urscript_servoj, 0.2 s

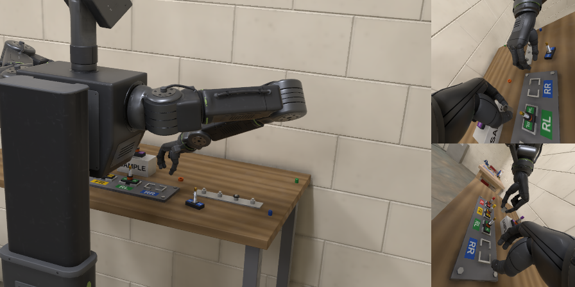R joints 102 56 -132 136 30 -20 50, 367 -80 951, 9 19 -98, 41 89 21, 28, tips 13 19 104, 20 59 105, 6 59 105, -8 34 56, -18 33 50. L joints 99 46 -114 139 46 -54 67, 383 61 982, 0 1 -100, -75 67 1, 3, tips 13 -29 104, 14 -51 105, 6 -38 53, -9 -36 47, -18 -35 43. Torso joints 762. Base. Camera -1072 -769 1567, 89 33 -31, 36 -93 5
servoj([1.7856, 0.9847, -2.3043, 2.3824, 0.5316, -0.3518, 0.8657]) # right
rq_move(168) # right
set_thumb([0.013, 0.019, 0.104]) # right
set_index([0.020, 0.059, 0.105]) # right
set_middle([0.006, 0.059, 0.105]) # right
set_ring([-0.008, 0.034, 0.056]) # right
set_little([-0.018, 0.033, 0.050]) # right
servoj([1.7263, 0.8105, -1.9907, 2.4248, 0.7960, -0.9475, 1.1636]) # left
rq_move(246) # left
set_thumb([0.013, -0.029, 0.104]) # left
set_index([0.014, -0.051, 0.105]) # left
set_middle([0.006, -0.038, 0.053]) # left
set_ring([-0.009, -0.036, 0.047]) # left
set_little([-0.018, -0.035, 0.043]) # left
set_torso([0.762])
set_base([0.000, 0.000, 0.0000])

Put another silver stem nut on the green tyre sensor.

servoj([1.7852, 0.9855, -2.3041, 2.3829, 0.5309, -0.3513, 0.8657]) # right
rq_move(167) # right
set_ring([-0.009, 0.034, 0.056]) # right
set_little([-0.018, 0.033, 0.049]) # right
servoj([1.6378, 0.7777, -2.0047, 2.4050, 0.6790, -0.9545, 1.2150]) # left
rq_move(255) # left
set_thumb([0.014, -0.039, 0.101]) # left
set_index([0.015, -0.040, 0.102]) # left
set_base([0.000, 0.000, 0.0001])
